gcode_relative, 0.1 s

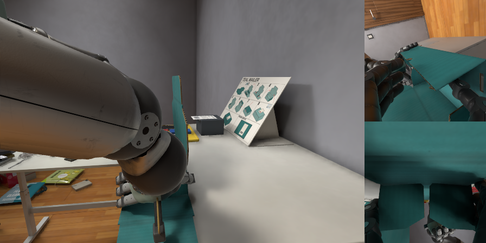R 528 -99 31, -2 80 -60, -99 -8 -7, 126, tips 0 -78 143, 23 81 142, 0 81 142, -23 79 143. L 475 71 63, 2 -90 -43, 33 41 -85, 70, tips 0 45 145, 23 -42 147, 0 -42 147, -23 -42 147. Base. Camera 538 -509 269, 12 97 -22, 99 -12 -1

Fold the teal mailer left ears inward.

T2 G91 G1 X-4.7 Y-4.0 Z-0.3 A0.0 B0.0 C0.0 S69.2
